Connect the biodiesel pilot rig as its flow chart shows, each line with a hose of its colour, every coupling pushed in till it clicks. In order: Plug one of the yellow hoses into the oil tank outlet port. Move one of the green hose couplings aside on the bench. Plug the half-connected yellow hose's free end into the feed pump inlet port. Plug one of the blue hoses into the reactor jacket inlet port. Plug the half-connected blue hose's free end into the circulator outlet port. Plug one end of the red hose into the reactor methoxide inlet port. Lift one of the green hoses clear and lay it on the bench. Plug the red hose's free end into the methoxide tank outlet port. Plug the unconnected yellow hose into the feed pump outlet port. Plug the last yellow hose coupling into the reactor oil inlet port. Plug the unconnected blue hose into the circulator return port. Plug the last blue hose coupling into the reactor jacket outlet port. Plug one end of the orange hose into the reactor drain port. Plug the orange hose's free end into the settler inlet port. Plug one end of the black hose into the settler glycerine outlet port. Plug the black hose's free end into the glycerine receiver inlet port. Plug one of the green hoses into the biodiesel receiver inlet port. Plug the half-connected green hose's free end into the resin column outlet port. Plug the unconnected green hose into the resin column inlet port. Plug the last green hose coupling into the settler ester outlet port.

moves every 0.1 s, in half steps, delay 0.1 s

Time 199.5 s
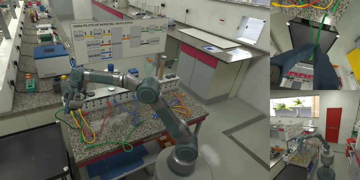C533 R408672441463591485538500408005e524617426

hold
R504498500
hold
hold
hold
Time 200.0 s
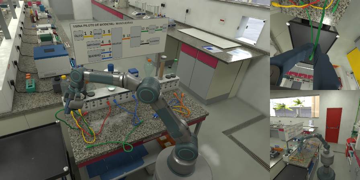C533 R408672442463591485538500408005e524617426

R500478494498502504500
R499456491498504506500
R499432491499506508500
R499418491497508512500
R499404491495508513500
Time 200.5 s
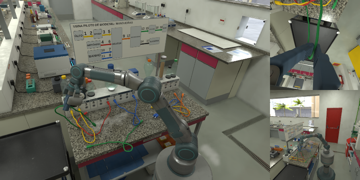C533 R408663440458590485535500406005e525616425

R498406493495508513500
R499438496
hold
hold
hold
